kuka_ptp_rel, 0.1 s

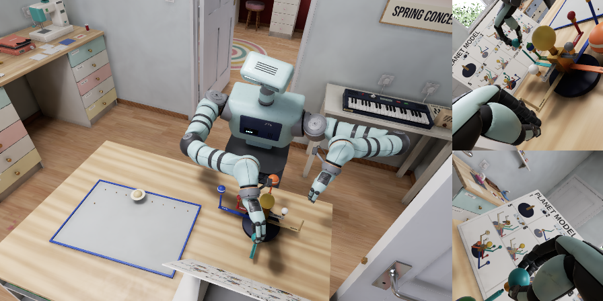R joints 103 23 -52 70 65 -76 62, 692 97 154, 32 14 -94, 84 42 34, 22, tips 13 20 105, 20 55 105, 5 55 106. L joints 70 98 -30 131 112 -82 66, 469 256 132, 0 0 -100, -95 30 0, 0, tips 13 -35 104, 20 -42 105, 5 -41 105. Torso joints 134. Base. Camera 1153 86 888, -72 -17 -67, -28 96 7

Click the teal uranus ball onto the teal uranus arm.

R: GRIP(6.8)
L: GRIP(0.3)
